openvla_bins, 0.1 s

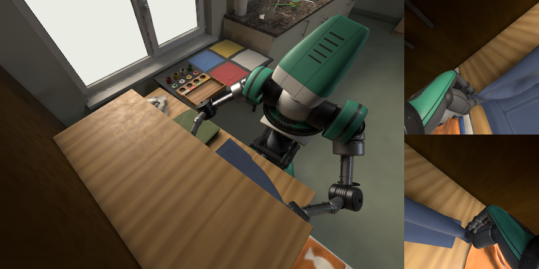R -105 228 879, 6 59 81, -68 61 -40, 0, tips 17 36 124, 22 50 125, 5 47 125, -13 47 121, -28 49 109. L 229 426 711, 5 58 81, 68 -61 39, 0, tips 15 -33 124, 22 -50 125, 4 -47 125, -12 -47 122, -28 -49 110. Base. Camera 949, -6 -58 -81

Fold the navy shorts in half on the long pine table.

133 123 131 128 128 128 0 128 128 128 128 128 128 128 128 128 128 128 128 128 128 128 131 125 129 128 128 128 0 128 128 128 128 128 128 128 128 128 128 128 128 128 128 128 128 128 128
